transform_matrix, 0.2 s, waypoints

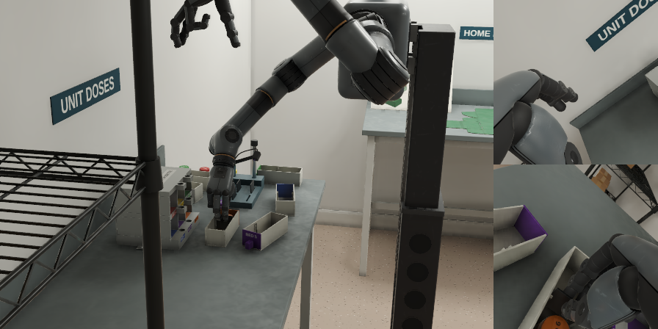R 429 152 58, 1 4 -100, 0 100 4, 0, tips 17 38 123, 24 55 125, 6 55 125, -14 43 56. L 375 487 589, 0 0 -100, -100 0 0, 96, tips 17 13 122, 29 -106 123, 6 -107 125, -13 -40 67. Base. Camera 8 1807 771, 20 -93 -31, -98 -21 0
right matrix: -1.000 -0.001 0.012 0.429 0.000 0.999 0.045 0.152 -0.013 0.045 -0.999 0.058; gripper: 0.000; thumb: 0.017 0.038 0.123; index: 0.024 0.055 0.125; middle: 0.006 0.055 0.125; ring: -0.014 0.043 0.056
left matrix: 0.000 -1.000 0.000 0.375 -1.000 0.000 0.000 0.487 0.000 0.000 -1.000 0.589; gripper: 0.096; thumb: 0.017 0.013 0.122; index: 0.029 -0.106 0.123; middle: 0.006 -0.107 0.125; ring: -0.013 -0.040 0.067
base: 0.000 0.000 0.000

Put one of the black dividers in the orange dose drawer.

right matrix: -1.000 -0.001 0.012 0.429 0.000 0.999 0.045 0.152 -0.012 0.045 -0.999 0.067; gripper: 0.011; thumb: 0.017 0.031 0.124; index: 0.025 0.062 0.125; middle: 0.006 0.062 0.125; ring: -0.014 0.042 0.058
left matrix: -0.001 -1.000 0.001 0.375 -1.000 0.001 0.000 0.487 0.000 -0.001 -1.000 0.589
